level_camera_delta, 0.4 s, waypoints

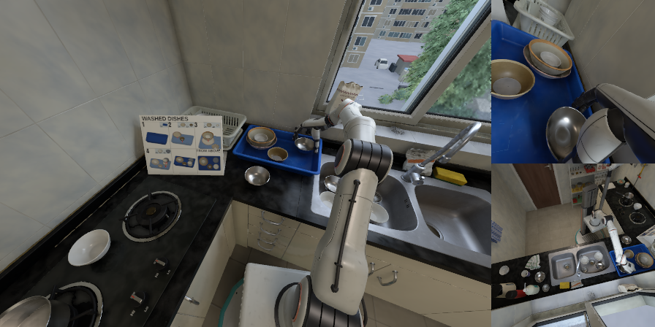R 351 603 763, 0 100 0, -56 0 83, 132, tips 21 -10 177, 34 144 178, 9 143 178, -14 58 87, -30 55 79. Base. Camera 1480, 0 71 70, 100 0 0

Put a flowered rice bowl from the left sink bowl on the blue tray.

R500492500500499500501t500499500i500500500m500499500r499500505l501500505 B500500500
